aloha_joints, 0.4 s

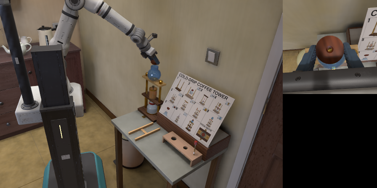R joints 99 18 108 41 26 118, 26 -599 408, 20 -56 -80, -94 -34 0, 51. Torso joints 537. Base. Camera -1246 -141 929, 83 -25 -49, -27 -96 3
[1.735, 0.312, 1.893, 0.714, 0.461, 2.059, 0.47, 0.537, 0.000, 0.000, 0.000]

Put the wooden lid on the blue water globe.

[1.735, 0.318, 1.904, 0.739, 0.448, 2.032, 0.43, 0.537, 0.000, 0.000, 0.000]
